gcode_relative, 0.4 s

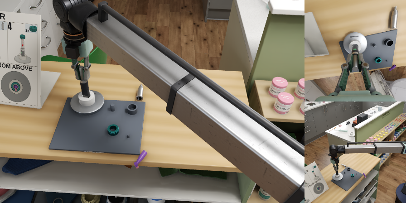R 790 -635 135, 0 1 -100, -99 17 0, 14. Camera 537 109 762, 4 -72 -70, -100 -7 2

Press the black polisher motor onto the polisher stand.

G91 G1 X-0.6 Y-0.7 Z-7.7 A-0.3 B-0.3 C-0.3 S0.1
